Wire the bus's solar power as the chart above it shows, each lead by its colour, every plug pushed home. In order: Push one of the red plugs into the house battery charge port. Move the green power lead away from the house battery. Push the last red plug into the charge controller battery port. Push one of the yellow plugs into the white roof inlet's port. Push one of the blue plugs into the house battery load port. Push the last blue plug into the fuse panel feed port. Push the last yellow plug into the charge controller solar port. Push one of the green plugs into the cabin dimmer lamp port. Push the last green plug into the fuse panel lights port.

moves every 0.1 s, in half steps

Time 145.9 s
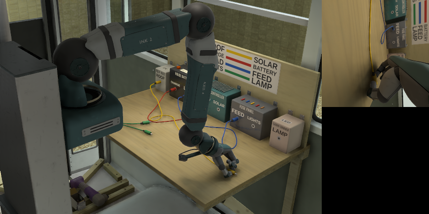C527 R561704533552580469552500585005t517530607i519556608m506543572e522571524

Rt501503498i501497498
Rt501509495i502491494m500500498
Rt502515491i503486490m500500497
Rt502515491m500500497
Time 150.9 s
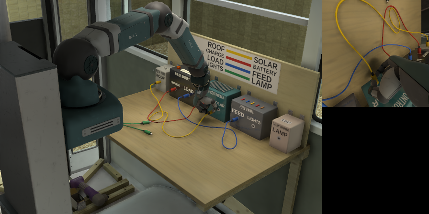C527 R555693626570571493445559559003t517533607i518556608m506546562e495580563

R502502500479508520500
R502500500488506512500
hold
R500498498500500500500i502490494
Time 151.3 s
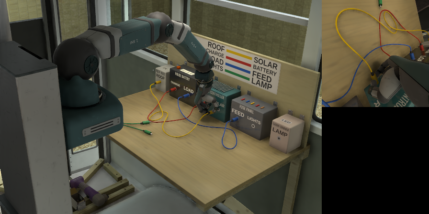C527 R555694626563576483442560556003t517533607i518556608m506546562e496587563

hold
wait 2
R500500500
hold
R500500502
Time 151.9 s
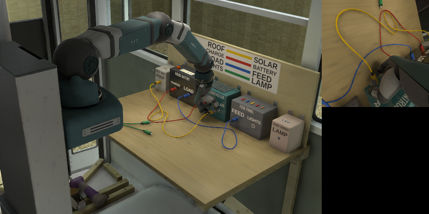C527 R555694626563576483442560555003t517533607i518556608m506546562e496587563

R503500504498498500500
R505500505498496500500
R507500507500496498500
R509498506500496498500
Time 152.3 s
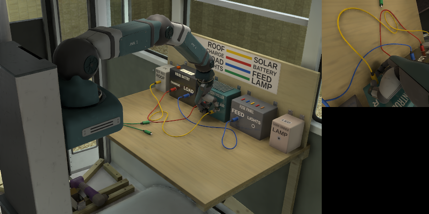C527 R556694627563576484441560554003t517533607i518556608m506546562e496589563

R509498506
R509500506
R507500505
R505500503
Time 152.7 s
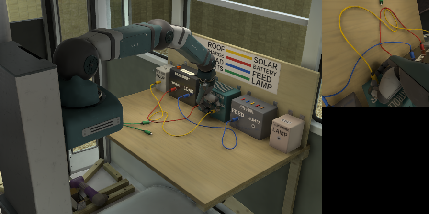C527 R558694628564576485441561553003t517533607i518556608m506546562e496592563

R503502504
R503504504t499506496i502489493
R505506503t500508495i503488492
Rt499510494i503486491
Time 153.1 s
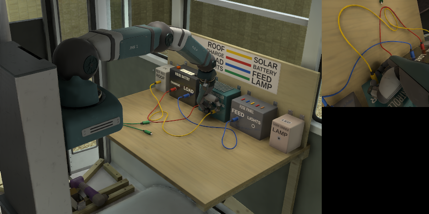C527 R558694628564576485441561553003t518533607i519556607m506545562e496595563

R505500503t499512494i503485491
R507498505t499513493i504484490
R507498505t499515492i504483488
R507498505
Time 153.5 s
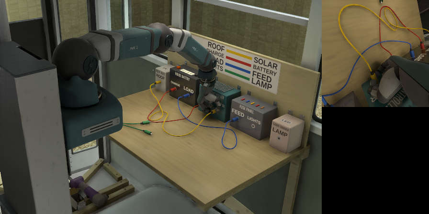C527 R558694629564576485441561553003t519533607i519556607m506545562e496595562

hold
hold
hold
hold
hold
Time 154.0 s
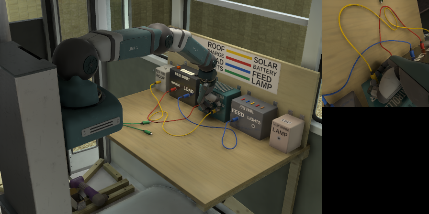C527 R558694629564576485441561553003t519533607i519556607m506545562e496596562

R507498507t499517490i504481486
R512496508500502500500
R514496510
R516496511
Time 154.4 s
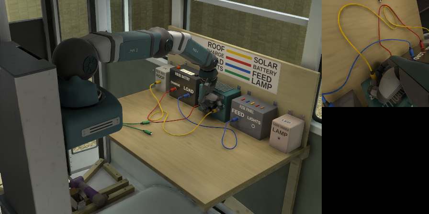C527 R560694630563576484441561553002t519533606i519556607m506545562e496599562

R516494511502500498500
R516492509t501518489i503482488
R516490509
R514488510
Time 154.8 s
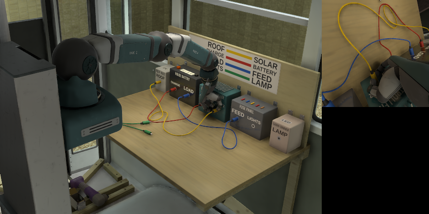C527 R560694630564576484441561553002t521534606i519556607m506545562e496602562

R512490512
R510494512
R510498510504502497500
R514500508
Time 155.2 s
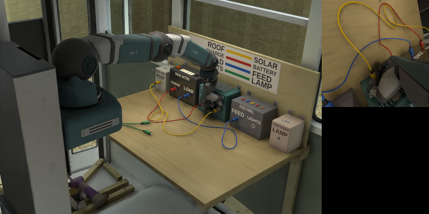C527 R560694630564575485441561553002t521534606i519556607m506545562e496602562

R515498505
R517494503500504500500
R513494506
R511494506500502500500
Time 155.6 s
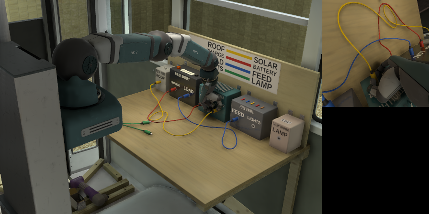C527 R560694630564575485441561553002t521534606i519556607m506545562e496601562

R507496505
R502498502500502500500
R498500500
R493500497
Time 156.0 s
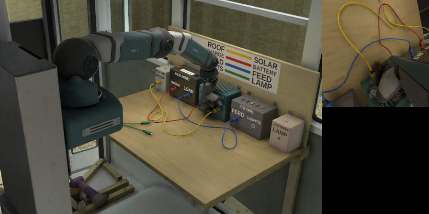C527 R560694630564575485441561553002t520534606i519556608m506545562e496599562

hold
hold
hold
hold
hold
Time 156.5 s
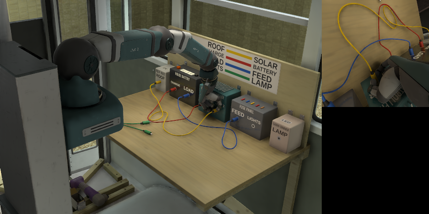C527 R560694630564576484441561554002t520534606i519556608m506545562e496598562

R502500502
R505500505
R510498508
R514496510
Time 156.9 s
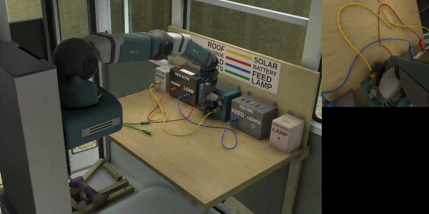C527 R560694630563576484441561553002t520534606i519556608m506545562e496602562

R516496511504500497500
R519494513
R519488513504502497500
R517484513
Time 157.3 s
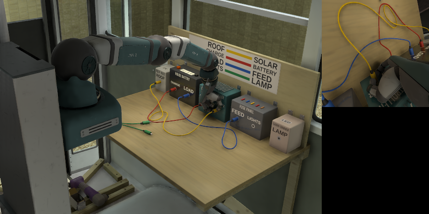C527 R560694630564575485441561553002t522534606i519556608m506545562e496604561

R515488516
R513494516504502497500
R515498514
R518502511
